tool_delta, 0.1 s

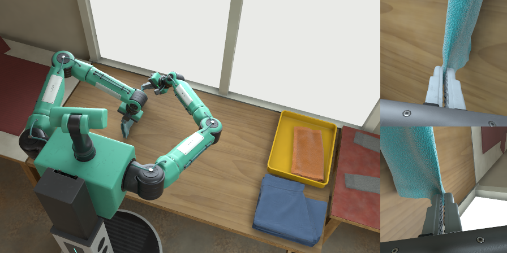R -186 1646 1461, -77 58 28, -54 -82 20, 4. L -274 1639 1229, -39 91 13, 86 42 -31, 4. Base. Camera 1780, 3 81 59, 100 -3 0

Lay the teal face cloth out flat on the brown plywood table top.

R500474496500500500502 L500525508500500500496 B500500500
